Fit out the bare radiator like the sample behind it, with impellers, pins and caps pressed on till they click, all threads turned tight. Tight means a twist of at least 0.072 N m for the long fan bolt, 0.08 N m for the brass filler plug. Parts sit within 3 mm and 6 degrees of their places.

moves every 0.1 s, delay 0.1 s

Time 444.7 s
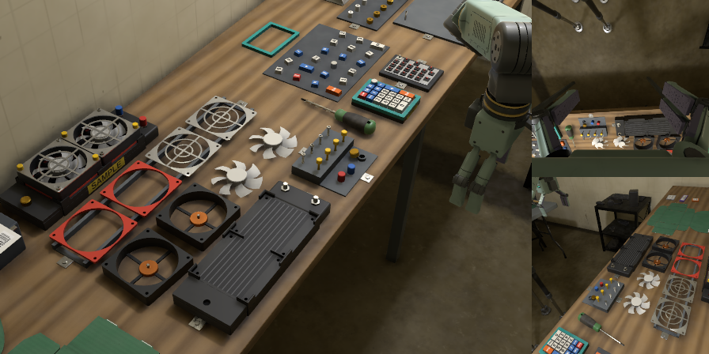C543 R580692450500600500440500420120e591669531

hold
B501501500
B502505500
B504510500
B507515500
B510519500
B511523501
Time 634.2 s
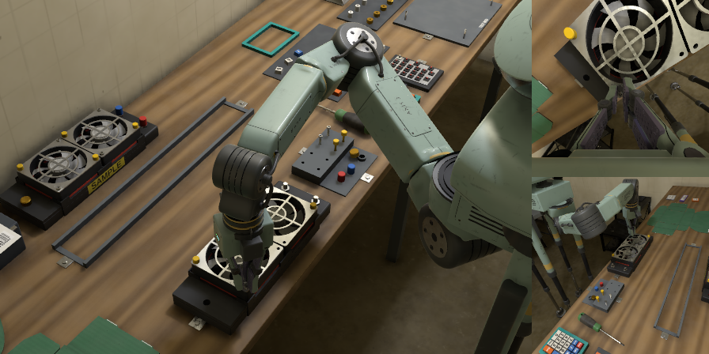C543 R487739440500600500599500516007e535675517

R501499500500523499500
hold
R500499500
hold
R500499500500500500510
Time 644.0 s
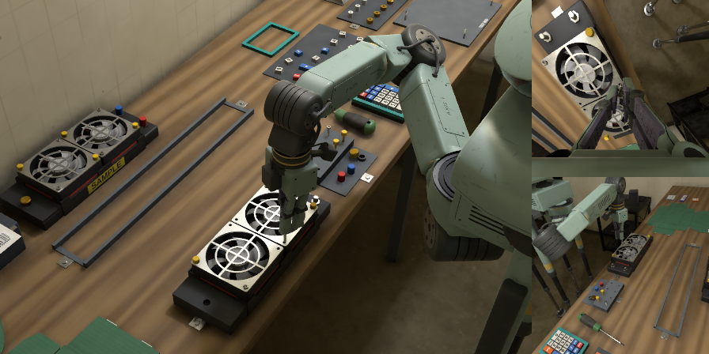C543 R506729465500600500549500413007e564688531

R500504500
R500505500
hold
R500504500
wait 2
R500500500
R500496500
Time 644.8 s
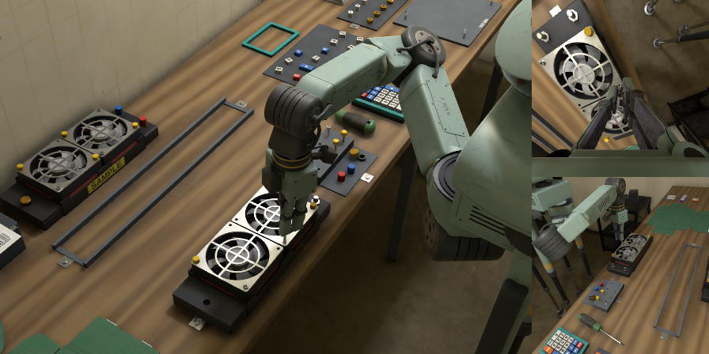C543 R506730465500600500549501413007e564688531

R500492500
R500491500
R500493500
R500495500
hold
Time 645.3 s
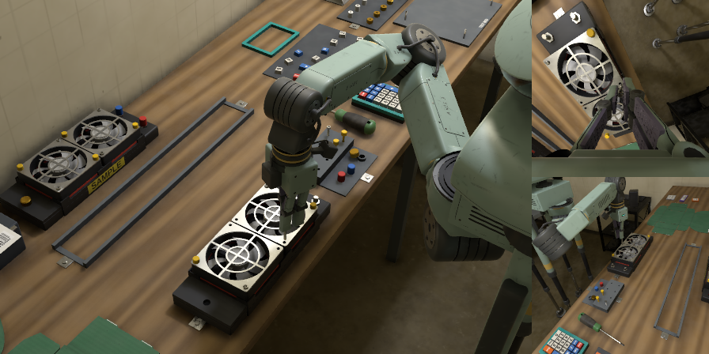C543 R506727465500600500549500413007e564687530

hold
hold
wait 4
R500504500
R500507500
R500507501
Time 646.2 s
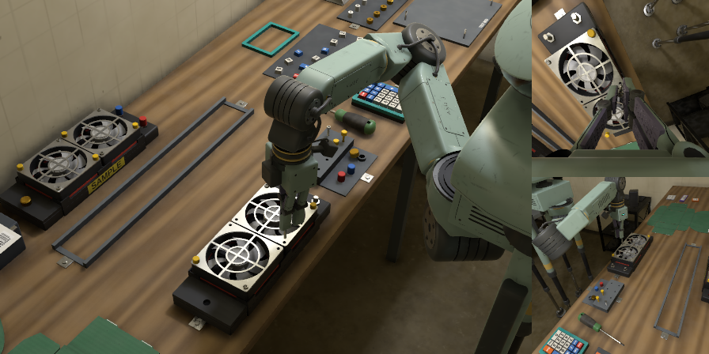C543 R506727465500600500549500413007e564688530

R500505501
R500503500
R500502500
R500502500
hold
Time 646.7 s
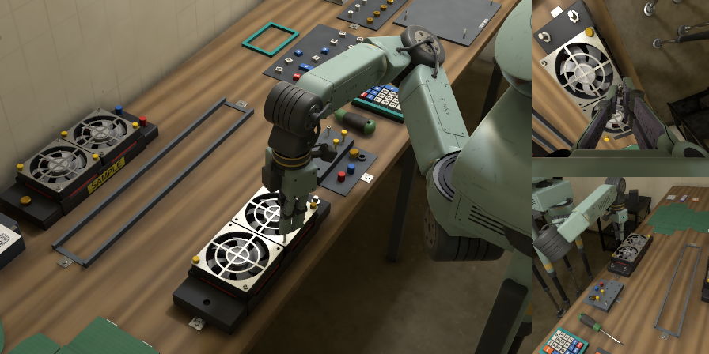C543 R506729465500600500549500413007e564689531

R500501500
R499501501
R499503501
R500504500
R500503500
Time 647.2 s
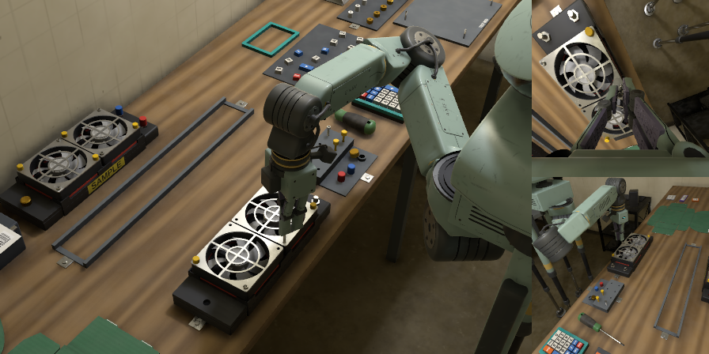C543 R506731465500600500549500413007e564689531

hold
hold
hold
R500504500500490500500
R500509501500482500500e497513502
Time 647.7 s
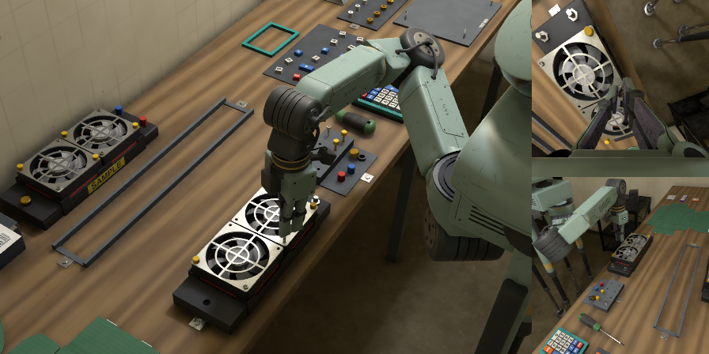C543 R506732465500600500554500416007e564691531

R500512501500486500500e500512503
R500512500
R500511499
R500509500
R500506500
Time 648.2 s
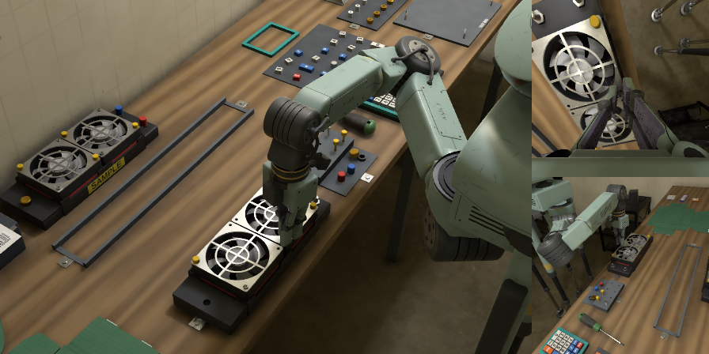C543 R505738465500600500564500423007e563695532

R500504500500504500500
R501502500500525500500
R501500498500547500500
R501500497500560500500e512467494
R500500497500562500500
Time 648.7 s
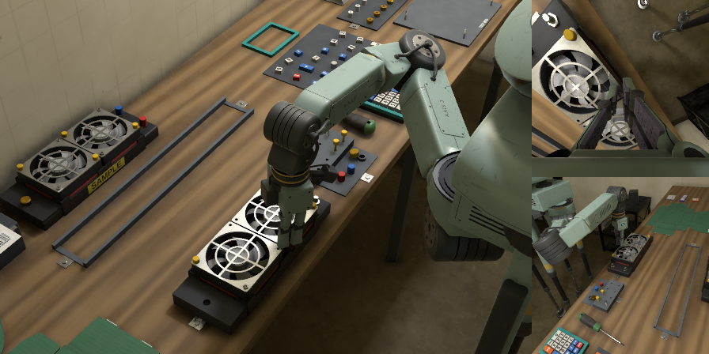C543 R506738464500600500514500401007e566688531

R500500497500563500500
R499500498500561500500e507476492
R498500498500562500500e499491496
R498500499500562500500e497498499
R497500499500562500500e496502501
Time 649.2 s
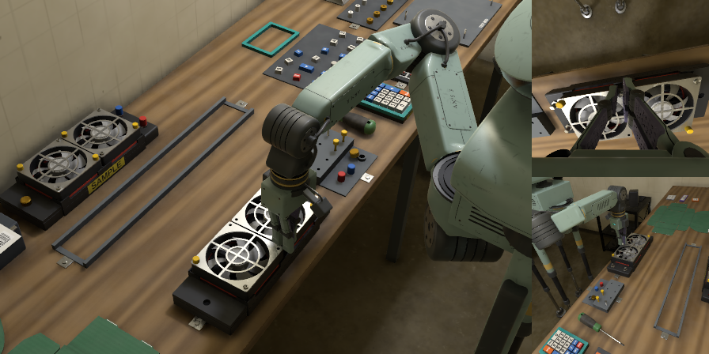C543 R505738463500600500417500445007e568678528

R497500500500562500500e494507502
R497500501500561500500e495507502
R497500502500561500500e498499499
R497500502500562500500e500499500
R498500503500563500500e500499499
